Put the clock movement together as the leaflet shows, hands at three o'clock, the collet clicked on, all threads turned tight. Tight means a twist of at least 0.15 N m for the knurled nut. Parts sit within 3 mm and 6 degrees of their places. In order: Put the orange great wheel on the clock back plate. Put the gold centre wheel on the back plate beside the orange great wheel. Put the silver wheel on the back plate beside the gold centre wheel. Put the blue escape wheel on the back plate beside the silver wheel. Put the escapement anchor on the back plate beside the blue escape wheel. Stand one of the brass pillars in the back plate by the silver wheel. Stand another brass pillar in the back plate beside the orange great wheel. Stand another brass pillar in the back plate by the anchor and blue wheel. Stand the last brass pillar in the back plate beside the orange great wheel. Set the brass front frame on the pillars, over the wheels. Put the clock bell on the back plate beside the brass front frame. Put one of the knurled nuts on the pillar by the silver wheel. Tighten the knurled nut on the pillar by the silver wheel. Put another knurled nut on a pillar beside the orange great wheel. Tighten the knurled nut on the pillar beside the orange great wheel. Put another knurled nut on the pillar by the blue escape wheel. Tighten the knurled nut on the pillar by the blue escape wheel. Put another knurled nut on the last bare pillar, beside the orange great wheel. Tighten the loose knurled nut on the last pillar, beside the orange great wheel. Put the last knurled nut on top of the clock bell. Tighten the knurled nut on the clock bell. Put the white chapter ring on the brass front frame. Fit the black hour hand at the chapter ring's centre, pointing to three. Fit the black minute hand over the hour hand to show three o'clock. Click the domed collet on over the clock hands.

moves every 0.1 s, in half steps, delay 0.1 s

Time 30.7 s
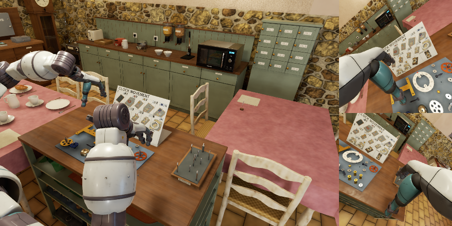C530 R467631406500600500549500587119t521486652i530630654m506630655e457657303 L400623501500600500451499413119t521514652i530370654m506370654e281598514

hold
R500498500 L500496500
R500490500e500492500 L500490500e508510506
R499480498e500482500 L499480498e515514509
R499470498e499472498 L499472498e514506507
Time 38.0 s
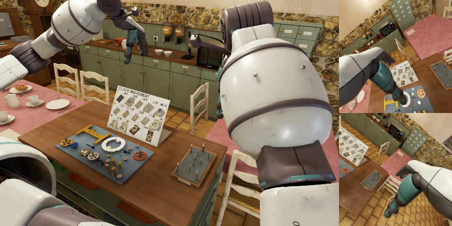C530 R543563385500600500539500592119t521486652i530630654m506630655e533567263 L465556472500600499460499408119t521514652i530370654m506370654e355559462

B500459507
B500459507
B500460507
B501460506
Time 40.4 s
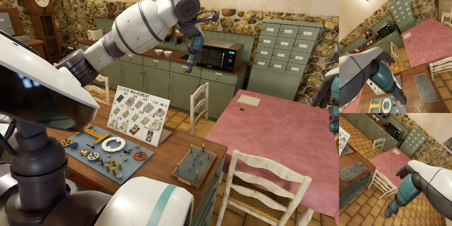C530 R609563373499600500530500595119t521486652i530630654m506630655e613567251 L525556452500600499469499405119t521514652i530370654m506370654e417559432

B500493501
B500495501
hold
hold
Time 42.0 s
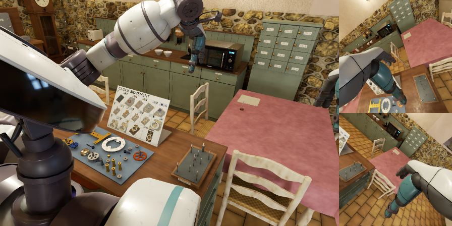C530 R611563373500600500528500596119t521486652i530630654m506630655e615568251 L526556452500600499469499405119t522513652i534372654m509370654e418558432

R472536505500478500500 L472518511500514500500t500493501i500510501m500508500e441488505
R463558508500470500500 L455532518500524500500t500491501i500510500m500510500e413494506
R455578512500464500500 L438546524499534498500t500489501i500510500m500511500e395522509
R454590512498462501500 L427560529498540499500t500489500i500510500m500511500e393554511
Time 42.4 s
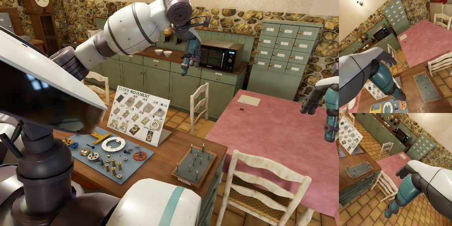C530 R604574374500600501508499600119t521486652i530630654m506630655e617589259 L517562455499600500453500412100t522503653i534385655m509381654e401558433

R453596510498462501500 L423572530498542501500t499489500i500510500m500511500
R457594509498464499500 L423570530498542501500t500489500i500511500m500511500
R466592505498472499500 L424568526498542499500t500490500i500511500m500511500e410584494
R476594502498480501500 L422570526498540499500t500490500i500511500m500511500e416586489
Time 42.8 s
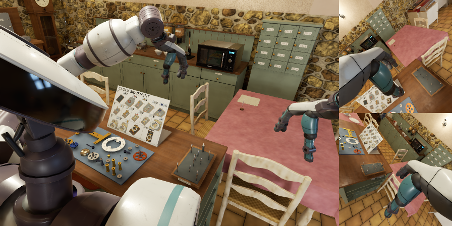C530 R595594376501600501483499599119t521486652i530630654m506630655e614613265 L501577461499600500428499430073t522490653i534398655m509395654e381574434

R487594499 L423572528498540501500t500490500i500511500m500511500e419576484
R496594499498496501500 L425572530498542501500t500490500i500511500m500511500e422564479
R500594500 L425574528498542501500t500491500i500511500m500511500e428558477
R500594500 L425572528498542501500t500491500i500511500m500511500e434554476
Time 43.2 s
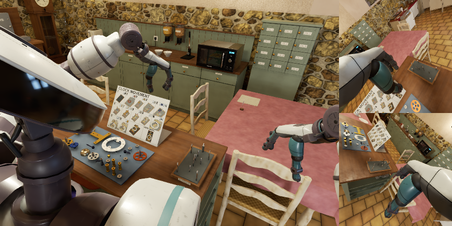C530 R593615376500600501479499598119t521486652i530630654m506630655e607630263 L485592467499600500411499455047t521478653i534412655m509409654e364589430

R500594500 L425572528498542501500t500490500i500506500m500511500e442550476
R500592500 L425570530498540501500t500490500i500507500m500507500e450544474
R500584500 L428572527498538501500t500489500m500505500e457540476
R500570500 L434572525498536501500t500498499i500503499m500502499e465536478
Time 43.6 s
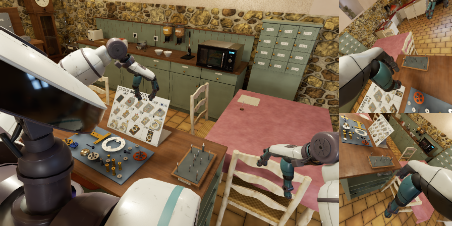C530 R593634376500600500479500598119t521486652i530630654m506630655e599643259 L469607473500600500401500484026t521467654i534421655m509419655e353598424

R499546498 L451576519498528501500t501492497i499506498m500506498e475534484
R502522499 L468570512498518501500t500498500i500500499m500502500
L485572506499508502500t500497500i500501500
L496570501501502502500t500491498i499504499m500503499
